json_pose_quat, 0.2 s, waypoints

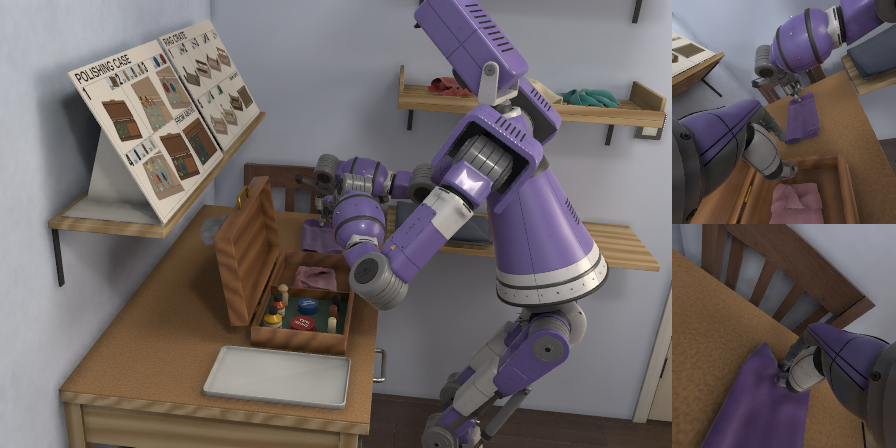R 594 -271 15, -3 11 -99, 29 -95 -11, 0, tips 17 40 123, 18 55 124, 6 45 63, -10 43 56. L 432 10 132, 14 -15 -98, -65 73 -20, 24, tips 15 -20 124, 15 -74 126, 6 -44 74, -10 -40 66. Base. Camera -147 1474 826, 34 -85 -39, -92 -39 5
{"right": {"position": [0.594, -0.271, 0.015], "rotation": [0.055, -0.988, -0.147, 0.006], "gripper": 0.000, "thumb": [0.017, 0.040, 0.123], "index": [0.018, 0.055, 0.124], "middle": [0.006, 0.045, 0.063], "ring": [-0.010, 0.043, 0.056]}, "left": {"position": [0.432, 0.010, 0.132], "rotation": [0.038, -0.355, 0.929, -0.095], "gripper": 0.024, "thumb": [0.015, -0.020, 0.124], "index": [0.015, -0.074, 0.126], "middle": [0.006, -0.044, 0.074], "ring": [-0.010, -0.040, 0.066]}, "base": [0.000, 0.000, 0.000]}

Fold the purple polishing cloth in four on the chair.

{"right": {"position": [0.593, -0.270, 0.021], "rotation": [0.044, -0.988, -0.146, 0.008], "thumb": [0.017, 0.055, 0.117], "index": [0.019, 0.040, 0.118], "ring": [-0.010, 0.042, 0.056]}, "left": {"ring": [-0.010, -0.041, 0.065]}}
